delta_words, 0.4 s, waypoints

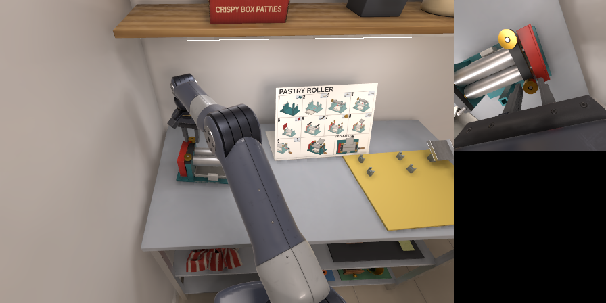R -134 583 628, 0 100 0, -98 0 17, 33. Base. Head -3 46. Camera 718, 0 72 69, 100 0 0

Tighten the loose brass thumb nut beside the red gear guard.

R up 1 ccw 5 close 33 B500500500
